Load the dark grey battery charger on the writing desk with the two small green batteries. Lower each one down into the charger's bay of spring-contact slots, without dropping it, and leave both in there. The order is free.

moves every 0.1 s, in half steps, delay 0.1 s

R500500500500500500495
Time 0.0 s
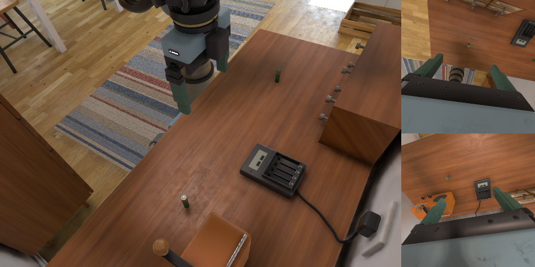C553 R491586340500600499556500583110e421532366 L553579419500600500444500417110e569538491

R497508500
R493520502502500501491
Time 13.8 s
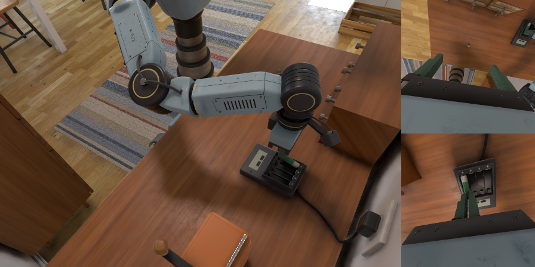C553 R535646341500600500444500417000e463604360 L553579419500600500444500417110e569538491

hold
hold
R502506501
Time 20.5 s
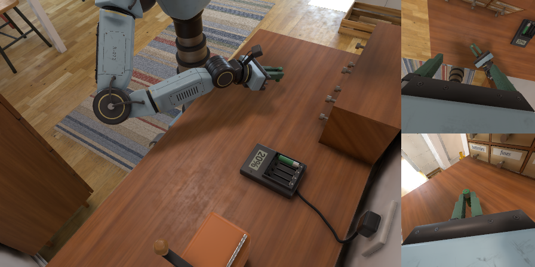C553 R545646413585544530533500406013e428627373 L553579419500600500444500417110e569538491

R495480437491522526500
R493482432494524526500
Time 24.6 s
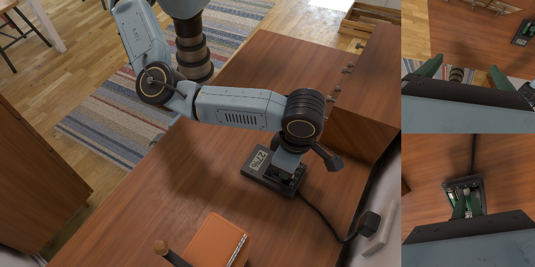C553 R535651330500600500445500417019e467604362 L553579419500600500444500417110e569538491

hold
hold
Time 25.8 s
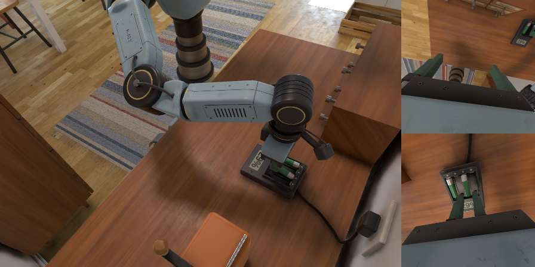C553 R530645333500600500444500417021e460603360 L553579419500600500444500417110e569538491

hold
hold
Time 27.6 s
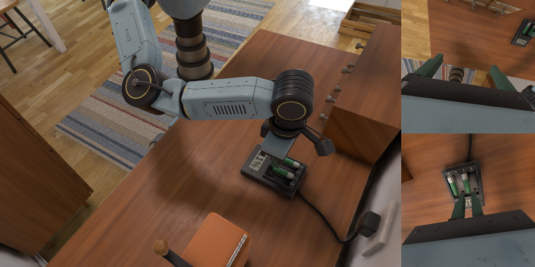C553 R529638335501600500444500417029e459600358 L553579419500600500444500417110e569538491

R463426532500500500540e455442473
R465448530502500501540e458454481
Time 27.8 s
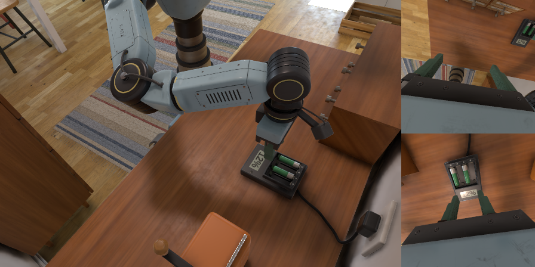C553 R525630338501600499444500417058e454594355 L553579419500600500444500417110e569538491

R474470522502500501540e470468489
R487488513502500501538e484484494
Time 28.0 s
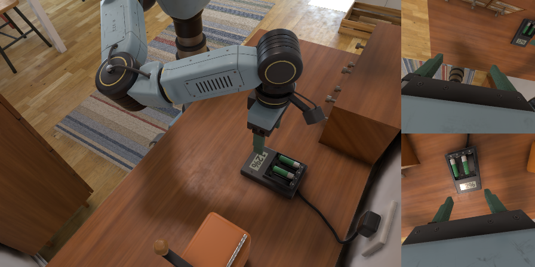C553 R522626341501600500444500417087e450590354 L553579419500600500444500417110e569538491

hold
hold
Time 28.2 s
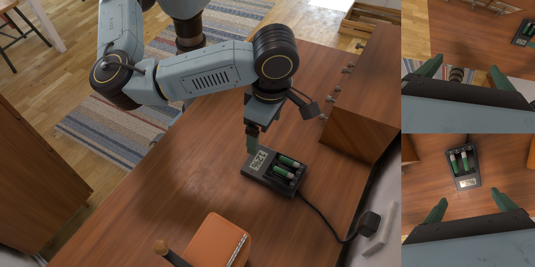C553 R521626341500600500444500417110e449590353 L553579419500600500444500417110e569538491

R500500500
hold
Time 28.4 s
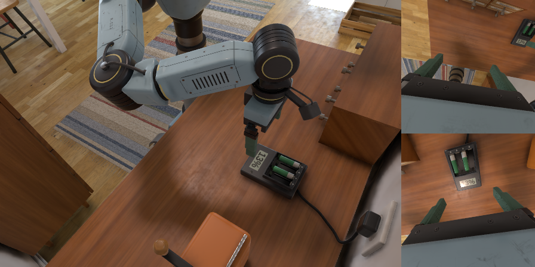C553 R521626341500600500444500417110e449590353 L553579419500600500444500417110e569538491

hold
hold
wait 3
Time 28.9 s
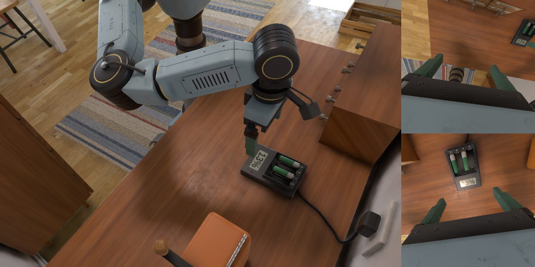C553 R521626341500600500444500417110e450590353 L553579419500600500444500417110e569538491

hold
hold
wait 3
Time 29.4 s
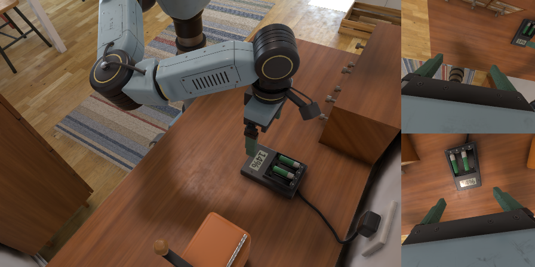C553 R521626341500600500444500417110e450590353 L553579419500600500444500417110e569538491

hold
hold
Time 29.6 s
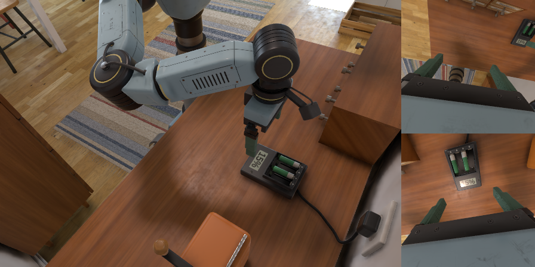C553 R521626341500600500444500417110e450590353 L553579419500600500444500417110e569538491

hold
hold
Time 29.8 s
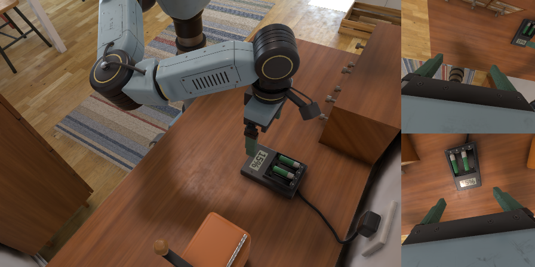C553 R521626341500600500444500417110e450590353 L553579419500600500444500417110e569538491

done
